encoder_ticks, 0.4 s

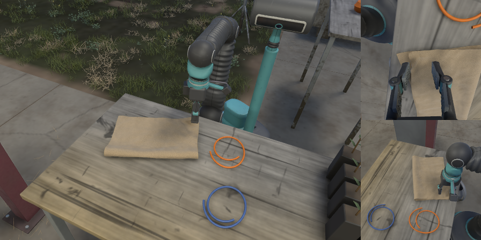R joints -30 -15 100 0 95 76, 328 157 65, 1 1 -100, 72 70 1, 40. Torso joints 155. Camera 823 641 662, -49 -56 -67, -77 64 3
1703,1875,3184,2048,3126,2914,40,155

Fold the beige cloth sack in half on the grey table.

1711,1841,3285,2050,3053,2911,36,155
